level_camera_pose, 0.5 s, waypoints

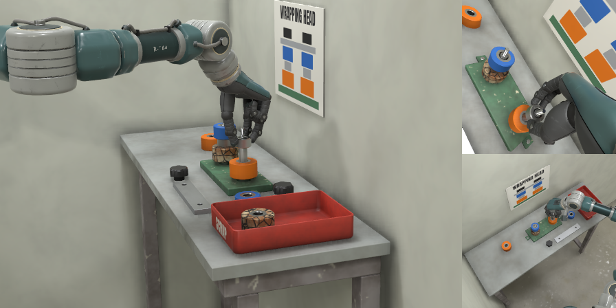R 11 354 1417, 0 100 0, 68 0 73, 24, tips 16 26 124, 24 64 126, 6 66 125, -10 43 56, -22 42 51. Base. Camera 455, -1 26 96, 100 3 0
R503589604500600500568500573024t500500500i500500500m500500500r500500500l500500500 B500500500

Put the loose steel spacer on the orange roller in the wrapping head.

R503596604500600500568500573028t500498500i500503500m500503500l501500501
